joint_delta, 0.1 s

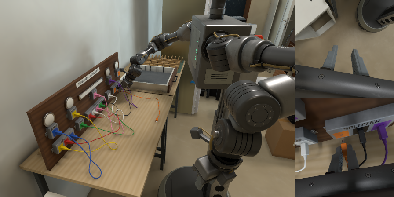R joints 58 47 -88 98 -38 -52 127, 591 -338 914, 60 -12 -79, -21 -98 0, 12. L joints 67 124 -83 122 -66 17 29, 160 589 1102, 13 -22 -97, -88 -48 0, 32. Torso joints 886. Base. Camera 297 962 1572, 6 -87 -49, -100 -6 0

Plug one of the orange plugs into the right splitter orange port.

R512493488483505515500488 B500500500
